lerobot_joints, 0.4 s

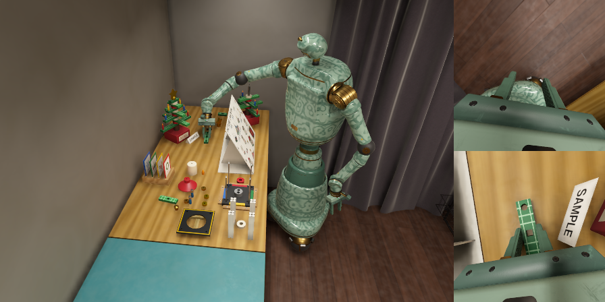R joints 70 48 -94 52 -77 57 -88, 561 -385 798, 21 38 -90, 87 -50 0, 28. L joints -21 27 -38 65 6 -44 -27, 24 339 496, -5 19 -98, 100 2 -4, 54. Torso joints 354. Base. Camera 1319 1329 1954, -39 -73 -56, -88 47 0
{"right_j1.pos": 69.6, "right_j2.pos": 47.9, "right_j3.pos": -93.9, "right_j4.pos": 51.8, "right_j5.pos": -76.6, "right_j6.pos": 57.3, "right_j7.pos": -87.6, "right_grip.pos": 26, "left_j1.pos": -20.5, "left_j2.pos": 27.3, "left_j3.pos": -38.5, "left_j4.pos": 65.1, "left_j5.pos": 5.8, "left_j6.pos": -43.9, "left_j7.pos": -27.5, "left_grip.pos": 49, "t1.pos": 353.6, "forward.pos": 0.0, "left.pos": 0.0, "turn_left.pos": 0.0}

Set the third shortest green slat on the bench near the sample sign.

{"right_j1.pos": 69.5, "right_j2.pos": 48.0, "right_j3.pos": -93.9, "right_j4.pos": 51.9, "right_j5.pos": -76.6, "right_j6.pos": 57.2, "right_j7.pos": -87.7, "right_grip.pos": 36, "left_j1.pos": -20.5, "left_j2.pos": 27.4, "left_j3.pos": -38.5, "left_j4.pos": 65.2, "left_j5.pos": 5.8, "left_j6.pos": -43.9, "left_j7.pos": -27.4, "left_grip.pos": 49, "t1.pos": 353.6, "forward.pos": -0.1, "left.pos": 0.0, "turn_left.pos": 0.0}
